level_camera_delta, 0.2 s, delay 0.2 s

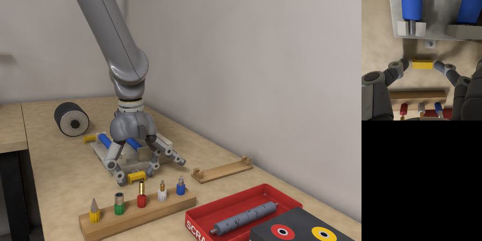R -103 347 628, 6 100 4, 84 -7 53, 56, tips 0 -41 176, 30 122 159, 0 38 178, -30 125 157. Base. Camera 1175, 1 30 96, 100 -5 0

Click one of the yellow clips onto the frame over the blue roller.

R500500500500500500493t500505500i500503497m500495500r500500501 B500500500
